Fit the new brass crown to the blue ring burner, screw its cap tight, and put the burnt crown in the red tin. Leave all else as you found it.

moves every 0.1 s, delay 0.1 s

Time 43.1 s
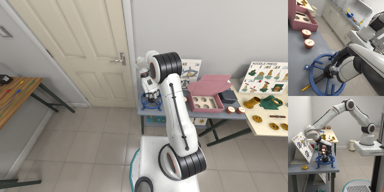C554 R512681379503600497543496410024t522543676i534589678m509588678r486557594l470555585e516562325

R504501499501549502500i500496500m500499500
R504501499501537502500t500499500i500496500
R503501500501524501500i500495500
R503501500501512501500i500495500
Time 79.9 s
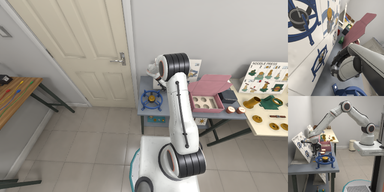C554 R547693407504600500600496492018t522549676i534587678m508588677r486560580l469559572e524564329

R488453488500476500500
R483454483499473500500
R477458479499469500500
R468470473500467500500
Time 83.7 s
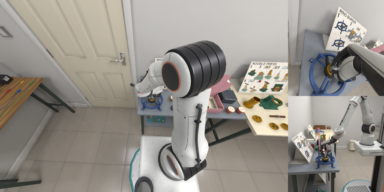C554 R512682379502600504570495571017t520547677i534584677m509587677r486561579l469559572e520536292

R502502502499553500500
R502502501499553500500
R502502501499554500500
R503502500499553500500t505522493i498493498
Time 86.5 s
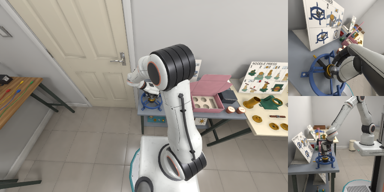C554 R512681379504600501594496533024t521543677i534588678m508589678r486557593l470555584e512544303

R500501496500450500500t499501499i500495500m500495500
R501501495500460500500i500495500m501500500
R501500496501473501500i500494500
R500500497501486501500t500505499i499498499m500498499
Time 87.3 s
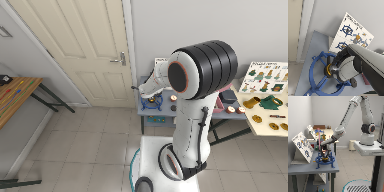C554 R512681378502600503548496588017t522546676i534583678m509586678r486557591l470556582e523535289

R500499499501501500500r500500496l501501496
R501499499501508500500r500500496
R501499500500518500500r499501496l500501497
R501499501500532500500m500488495r499501496l500500497
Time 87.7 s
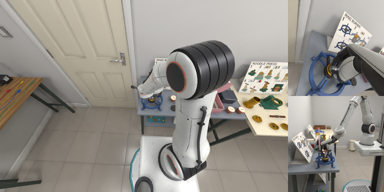C554 R512681379502600504555495583016t522546676i534583678m508585678r486557586l471557577e522535290

R501499501500544500500r499501496l500501497
R500500501500550500500
R500500501500550500500r500501497l500501498
R501500500499552500500
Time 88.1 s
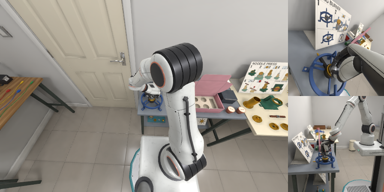C554 R512681379504600503595495532016t521546676i534582678m508585678r486558582l470558574e514541299

R501500500499551500500r500502498l500501498
R502500500499552501500
R502500499500551501500
R502500499500550501500r499502499
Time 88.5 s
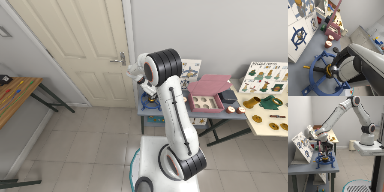C554 R512682379504600499590496457016t522546676i534582678m508585678r486560580l469559572e510553314

R503500499500552501500
R503500498500552501500
R503500498500551501500
R503500498500551501500
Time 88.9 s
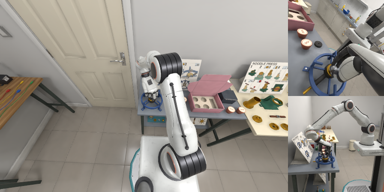C554 R512681379503600496535496406016t522546676i534582678m508585678r485561579l469559572e516562325

R504500497500549502500t501517495i498491497m500491496
R504499497501540502500t501507499i499497499m500497499
R503499498501527501500t501500500i500501500m500501500
R502499498500507501500t501499500i500502500m500501500
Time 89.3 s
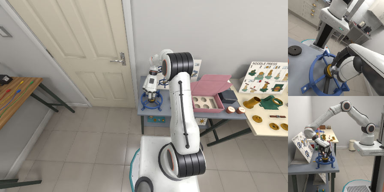C554 R512681378499600496471496404018t521544677i534581678m509585678r485561579l469559572e527563328

R502499499500487501500i500503500m500502500
R501498500500468501500t501499499i500503500m500502499
R499497500500455500500t501497499i500506500m500505499r500499501l500499501
R498497500500450499500t500496500i500507500m500505500r500498506l501498505
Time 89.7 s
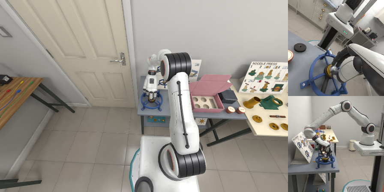C554 R512681378499600496498495400023t522542676i534585678m508588677r485561579l469559572e525564328

R498497501501448499500t499496500r500498505l502496506
R499498501500449499500t499500500m500501500r500498509l501498508
R500499500500449498500t499502500r500500506l500499504
R500499500500448498500r500500505l501499504
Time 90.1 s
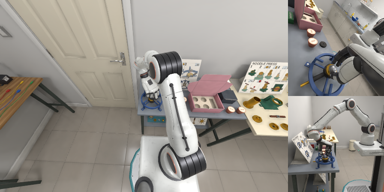C554 R512681379501600496567496426032t521539676i534591678m509592678r486558587l469555579e515560323

R499498500501447499500r500500503l501500502
R499498500501448499500r500500503l501500503
R499498499501448499500t500501500i500498500m500499500r500499503l500501503
R500499498500447499500t500504500i500495500m500496500
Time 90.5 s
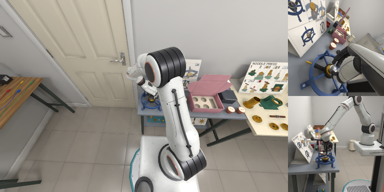C554 R512681379503600499600496494030t521541676i534591678m509592677r486558592l470555583e510549310

R501499498501448499500
R500500498501449500500t500504500i500495500m500496500
R500500497501450500500t500499500i500495500m500496500
R501501496501460500500i500495500m500496501
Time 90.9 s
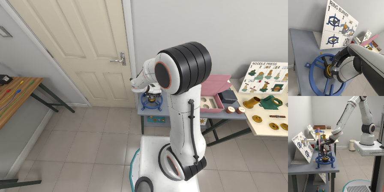C554 R512681379503600502575496566022t522543677i534586678m509587677r486557594l469556585e516539296

R501501496500472501500i500495500m500496501
R500500497500486501500i500497500m500501500
Rt500508498i499496498m500497498r500500499l501500499
Rt501516496i498492497m500493496r500500496l501500496
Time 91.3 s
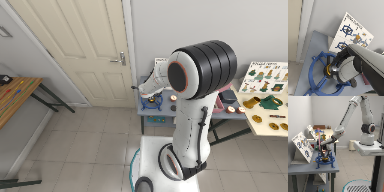C554 R512681379502600503548496588021t522542676i535583679m508586678r486557594l469556585e522535290

Rt502522493i497489495m500489495
R500499499501501501500t502520494r500500496l501501496
R500499499501508500500i497488496r500500496l501501496
R500498500500517500500r500501496
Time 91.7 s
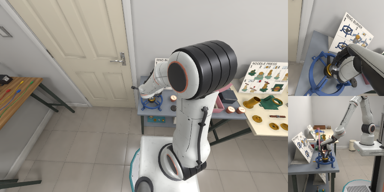C554 R512682379502600504550496587017t521546676i534583678m509585677r486557589l470556580e522535290

R500499501500532500500r500501496l500501497
R500499501500544500500r500501496l500501497
R500499501500550500500
R500499501500551500500t503520494r500501496l500501497
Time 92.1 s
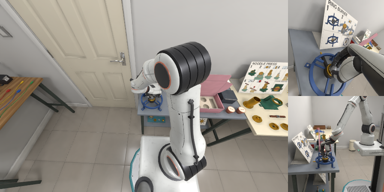C554 R512682379503600503586495550017t520545676i534582678m509585677r486558584l470558576e516539296

R500499500499552500500
R501499500499551501500
R501499500499551501500t504520494m499489495r499502498l500501498
R502499499500552501500
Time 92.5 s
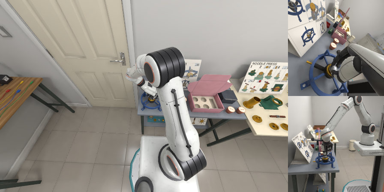C554 R512682379504600500597496476017t520546676i534582678m509585678r486559581l469559573e510550310

R502500499500552501500
R502499499500550501500
R503499498499550501500
R503500498500551502500
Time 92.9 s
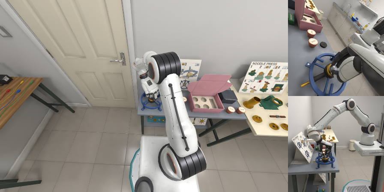C554 R512682379503600497552496414017t521546676i534582678m508585677r486560579l469560572e514561323

R503499498500551502500
R503499497500549502500t502516496i498491497m500492497
R503499497500539501500t501506499i499497499m500497499
R503499497501526501500t501500500i500501500m500501500
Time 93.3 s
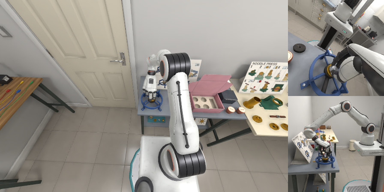C554 R512681378500600495480495402017t521545676i534582678m508585677r486560579l469560572e525564329

R502499498501506501500t501499500i500502500m500501500
R502499499501486502500i500503500m500502500
R501498499500467501500t501499499i500503500m500502499
R500497500500455500500t500498499i500504500m500503499
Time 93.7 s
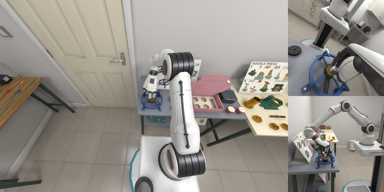C554 R513681378498600496481496402022t521543676i534584678m508587678r486560579l469560572e527563328

R498497500500450499500t500497499m500503500
R498498500500448499500
R498498500500447499500t500500501i500505500r500497504l500499502
R499499500500448498500t500502501i500504500m500501500r501497509l500497508
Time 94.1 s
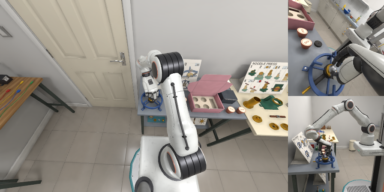C554 R512681378500600496552497415028t521540675i534588678m508590677r486560580l469560572e517562325

R499499500500447498500t500502501r501497509l500498505
R499499500501449499500m501501500r501499504l501498508
R500498499501448499500r500500503l502499505
R500498499501448499500t500502500i500497500m501499501r499500506l501499506
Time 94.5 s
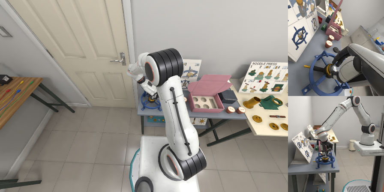C554 R512681379503600499597497475029t521542676i534592678m509591677r487557588l469556580e511552314

R499498499501448499500t500505500i500495500m500496501
R500499498501449499500i500495500
R500500497501448499500t500499500i500494500m500494500
R501501496500450500500i500494500m500494500
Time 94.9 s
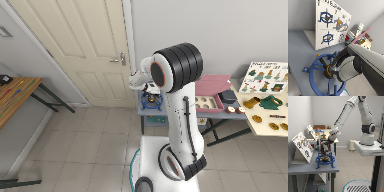C554 R512681379504600502586496550022t522544677i534587678m509588678r486557594l469556585e514541299

R500502496500460500500i500494500m500494500
R500501496501472500500i500494500m500500499
R499500497501486501500t499502500i500499500m500497499
R499500497500495501500t500509498i499496498m500494497r500501498l501500499
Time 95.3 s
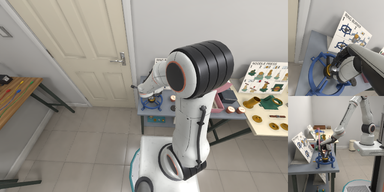C554 R512681379503600504550495587021t522542677i534581679m509585679r486557594l469556585e522535290

Rt501517495i498492496m499489496r500500496l501501496
Rt502523493i497488495m499486494r500500496
Rr500500496l501501496
R500499498500507500500r500500496l501501497
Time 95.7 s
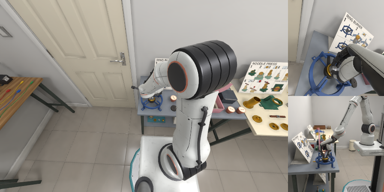C554 R512682379502600504548496587017t522545676i534581678m509584678r486557590l470557581e522535290

R500499499501517500500r500500496l501501497
R500499500501532500500r500501496l500501497
R500499500500544500500r500501496l500501497
R500499500499549500500
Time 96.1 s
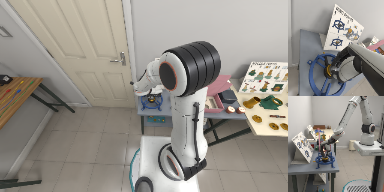C554 R512682379503600504575495565017t522544676i534580678m509584678r486557585l470558577e518537293

R499500499499552500500i498490496r500501496l500501497
R499500499499552500500
R500500499500552501500t501521494l500501497
R500500499500550501500t501520494r499502498
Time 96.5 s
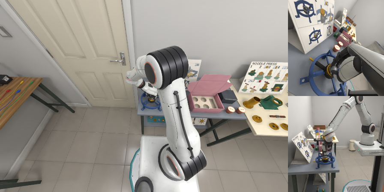C554 R512682379505600500600495494016t522545676i534581678m509585679r486558581l469559574e510547307

R501500499500551501500
R501500499500551501500
R501500499500552501500
R502500498500552502500
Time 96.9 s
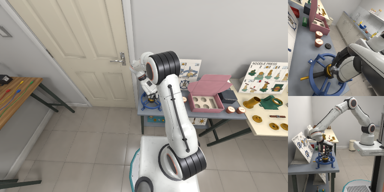C554 R512682379504600498567495426016t522545676i534581678m509584678r486560580l469560572e512558320

R502500498500551502500
R502500498500551502500
R503500498501549501500t500516495i498492497m499489495r500501499
R503499498501539501500t500506498i499497499m500496498
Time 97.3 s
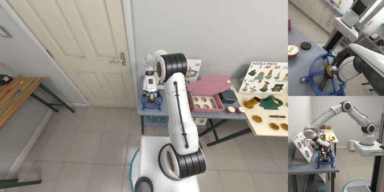C554 R512682378501600495497495400016t522545676i534581678m509584678r486560580l469560572e522564328

R503499498501527502500t501500500i500501500m500501500r500499500
R502499499501506502500t501499500i500502500m500501500r500499500
R501499499501486501500t501499500i500503500m500502500
R500498500500468500500t500498500i500503500m500502500
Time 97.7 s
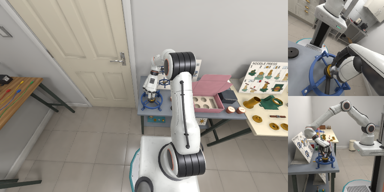C554 R512681378498600496470496405020t522542676i534582678m509586678r486559580l469560572e528563328

R499497500500455500500t500496500i500506500m500505500r500500502l500499501
R498497500500449499500t499496500i500507500m500506500r500499503l501498505
R499497500500448499500t499499500i500506500m500504499r500498508l500498504
R499498500500448499500t499502500r500499506l501498507
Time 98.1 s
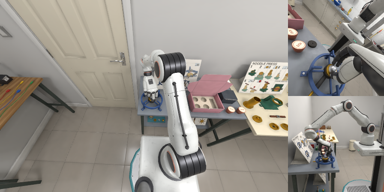C554 R512681378500600496535497406031t522538676i534589677m509591678r486559582l469558575e519563327

R499499500500449498500r500499504l500500505
R499499500501447498500t500502500r500500503l500501504
R499498500501448499500r500500503l500500502
R500498499500448499500r500500503l501500502
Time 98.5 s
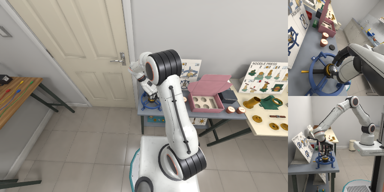C554 R512681379503600498590497457030t521541677i534591678m509592677r486557589l469558581e511555317

R500498499500447499500t500502500i500499500m500499500r500500505l501498503
R500499499501448499500t500505500i500497500m500496500l501498503
R500499498501448499500
R500500498501449500500t500504500i500496500m500496500
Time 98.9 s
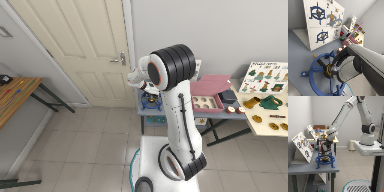C554 R512681379504600501595496532025t522544677i534589678m509590677r486557594l470556585e512544303

R501501497501449500500t500499500i500496501m500496501
R501501496501460500500m500496501
R501501496501472500500i500495500m500495500
R500500497501486501500i500493499m500500499
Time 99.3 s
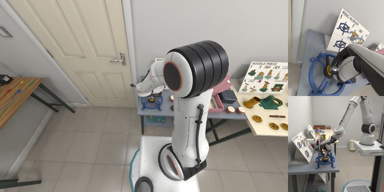C554 R512682379503600503555496584022t522542677i534585679m509586679r486557594l470555585e520536292

hold
Rt499505499i499498499m500496499r500500499
R500499499500500500500t500513497i498495498m500492498r500500497l500501497
Rt501521494i497491496m499488496r500500496l501501496
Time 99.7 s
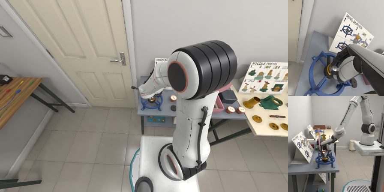C554 R512682379502600504548495588019t522543677i534582678m509586678r486557594l470555585e523535290

Ri498490496r500500496
R500499499500501500500t501515496i498492497m499491496r500500496l501501496
R500499499500508500500m500491496r500500496
R501499499500517500500r500500496l501501497
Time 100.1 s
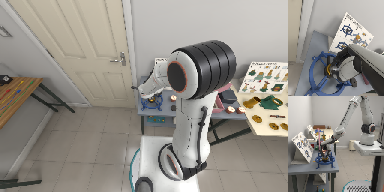C554 R512682379502600504550496587017t521545676i534582678m508585678r486557588l470557580e522535290

R501499500501531500500t502516496m500490496r500501496l500501497
R501499500501544500500t502518494i498491497m500489495r500501496l500501497
R500499500500550500500t502521493m499488495r499501496l500501497
R500500500499552500500t502522493i498490497r499501496l500501497
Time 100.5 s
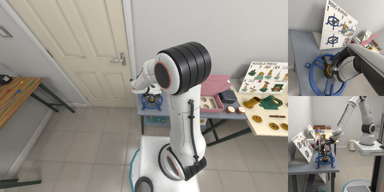C554 R512682379504600504586495550017t521545676i533581678m509585678r486558584l470558576e516539296

R500500500499552501500l500501497
R501500499499551501500m500487494r500502498
R501500499499550501500
R501500499499551501500
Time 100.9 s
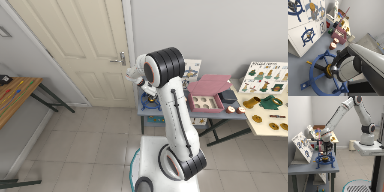C554 R512682379504600500597496475017t522546676i534582678m508585678r486559580l469559573e510550310

R502500498500551501500t501520494r499502499
R502500498500551501500
R502500498500551502500
R502500498500551502500
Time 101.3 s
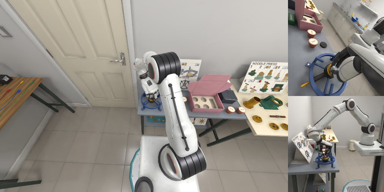C554 R512682379504600497552496415017t522545676i534582678m509585678r485561579l469559572e513561323

R503500497500551502500
R503499497500550502500t501517495i499492497m499490496
R503499498500539502500t500507498i500498499m500496499
R502499498501526501500t501500500i500501500m500501500
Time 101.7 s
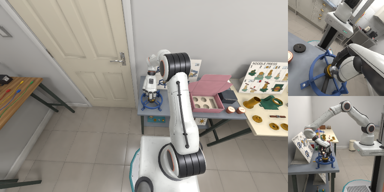C554 R512682378500600495480495402017t521544677i534580678m508584678r485561579l469559572e525564328

R502499498501506501500t501499500i500502501m500501500
R501499499501487501500t501499500i500503501m500502500
R500499500500468501500t501499500i500503500m500502500
R500497500500456500500t500496500i500506500m500506500r500499501l500499501
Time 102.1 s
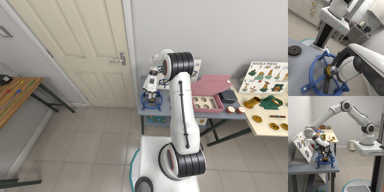C554 R512681378499600496481496402022t522542677i534583679m509586678r485561579l469559572e527563328

R499497500500450499500i500508500r500498506l501498505
R499497500500448499500r500498505l500498504
R499498500500447499500t500501500r500498509l501498508
R499498501500448498500t500503500r500500506l500499505
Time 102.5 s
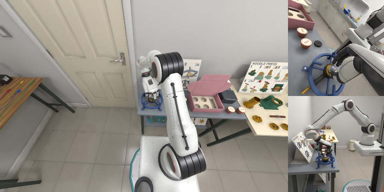C554 R512681378500600496553497415032t522538677i534591678m509592678r486559585l469557576e517562325

R499498501500449498500r500500505l501500504
R499498500501448499500r500500503l501500502
R500498499501448499500r500500503l501500502
R500498499501448499500t499503500i500496500m500497500r500499503l501499503
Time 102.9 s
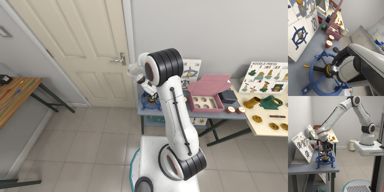C554 R512681379503600499597497475030t522541677i534591678m509592678r486558591l469556582e511552314

R500499499501448499500t499506500i500494500m500494500
R500499499501449499500i500493500
R500500498501448499500t500502500i500493500m500494500
R501501498501449500500t500500499i500493499m500499499
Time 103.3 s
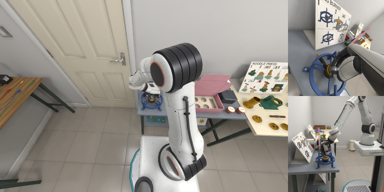C554 R512681379504600502586496550021t522544677i534585679m509587679r486557594l470556584e514541299

R501501496500460500500i500493499
R501501496500473500500i499494499
R500500497501485501500t499506499i499498499m500497499
Rt500514497i498494498m500493498r500500497l500500497
